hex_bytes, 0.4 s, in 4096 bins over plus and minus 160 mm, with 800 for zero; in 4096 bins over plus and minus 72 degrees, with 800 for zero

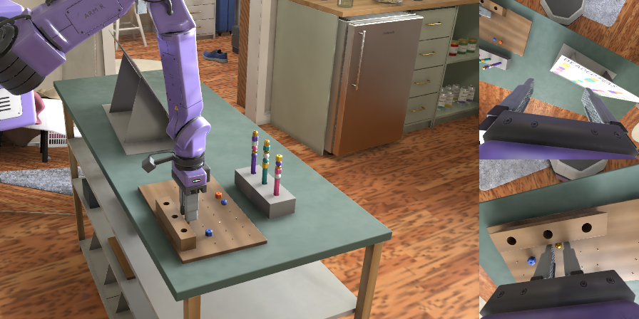R -92 683 1083, 0 100 0, -43 0 90, 20. L -221 318 1484, 0 100 1, -63 0 77, 94. Base. Camera 721, 2 45 89, 100 -4 0

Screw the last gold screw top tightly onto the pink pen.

7FD7F685B8087F9812C96800800800800800800000800800800
